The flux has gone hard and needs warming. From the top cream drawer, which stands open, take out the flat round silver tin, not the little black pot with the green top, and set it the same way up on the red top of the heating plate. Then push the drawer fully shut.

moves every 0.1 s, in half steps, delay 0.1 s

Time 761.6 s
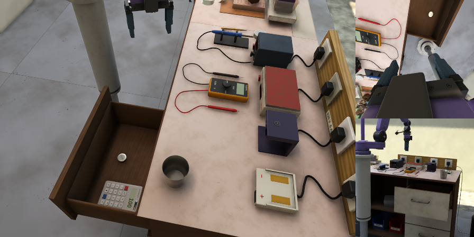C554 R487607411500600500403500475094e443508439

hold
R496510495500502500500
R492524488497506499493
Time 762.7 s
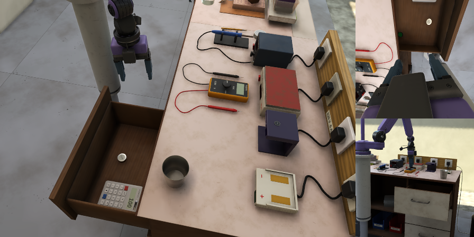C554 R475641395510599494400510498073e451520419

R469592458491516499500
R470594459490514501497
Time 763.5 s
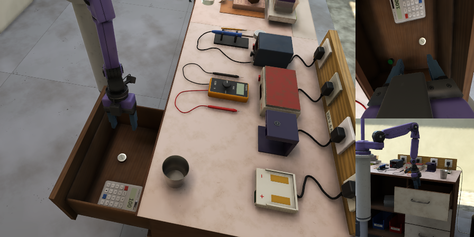C554 R463684378505597478402509517063e459558393

R480600479490504509500
R481600481492502509500
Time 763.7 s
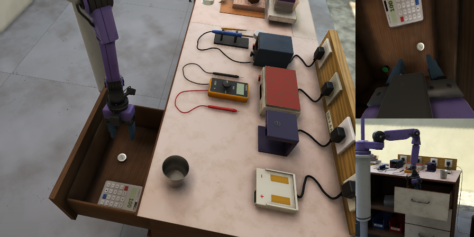C554 R461696376501597474402506518060e460570390

R482590485494502508500
R484574489496500508500
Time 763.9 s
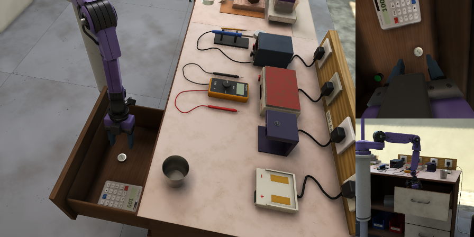C554 R458707374498596472402503519060e460582389

R487554494496500506500
R492536496497500503497
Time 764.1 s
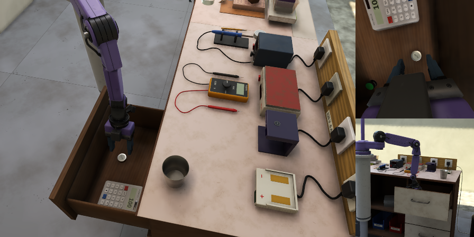C554 R456715373495595471402501519060e460591389

R497520499498500501497
R497506499500500500500
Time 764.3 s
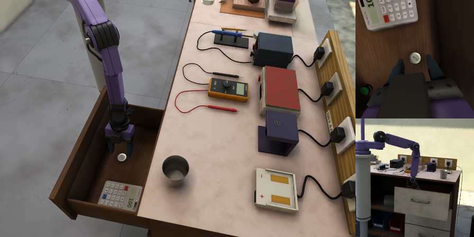C554 R456718372494595469402500519060e460596390

R500500500500500500497
R500500500500500500497
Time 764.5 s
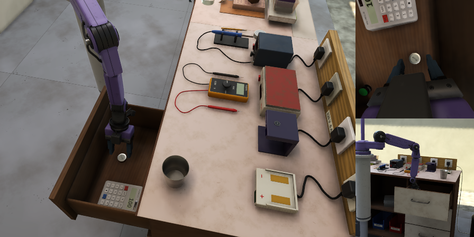C554 R456718372494595469402500519057e459597390

hold
hold
R500510500
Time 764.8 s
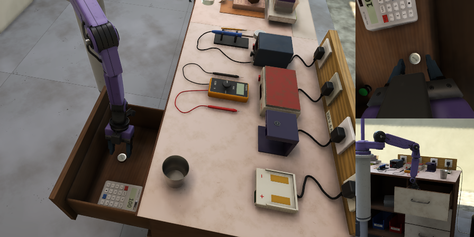C554 R456719372494595469402500519057e459597390

R502522499
R501526497
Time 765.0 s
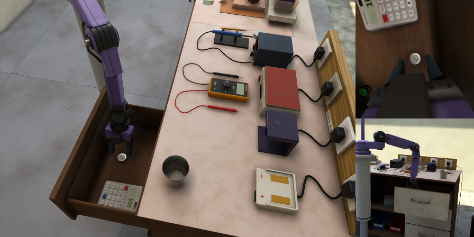C554 R456719372494595469402500519057e459598390

R501526497
R502522499
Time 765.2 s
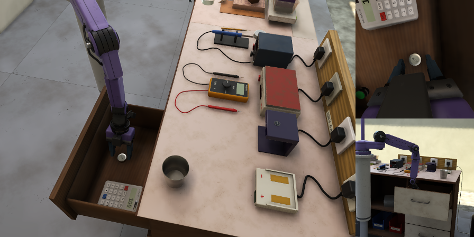C554 R456722372494595469402500519057e459601390

R500516500
hold
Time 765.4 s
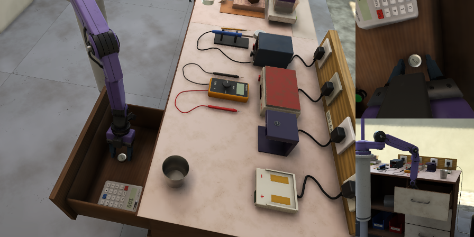C554 R456725372494595469402500519057e459603391

hold
R502500499500500500472
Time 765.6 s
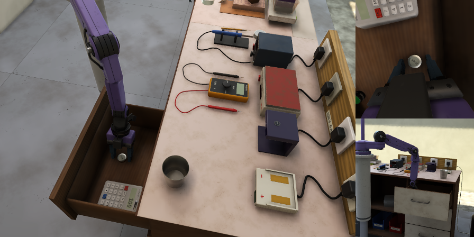C554 R456726372494595469402500519057e458604391

R500500500
hold
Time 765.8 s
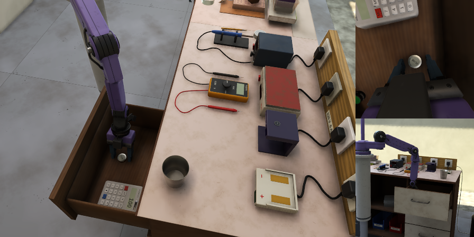C554 R456726372494595469402500519057e458604391

hold
hold
